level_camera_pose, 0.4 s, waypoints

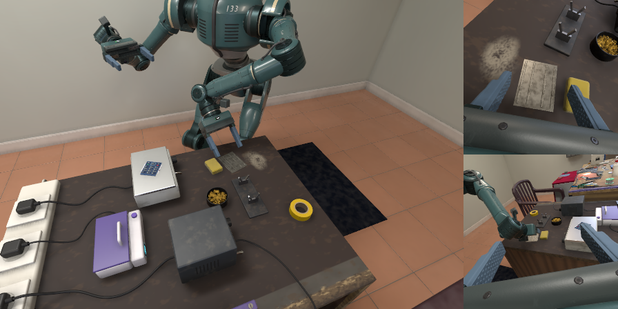R -318 309 800, 70 17 -70, -71 0 -71, 110. L 0 528 614, 44 66 -61, -81 1 -58, 82. Camera 574, 2 67 74, 100 -2 0
R420577450570517430429500429110 L500632404544566439419501442082

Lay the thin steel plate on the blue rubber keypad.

L503640400544566439419501441082
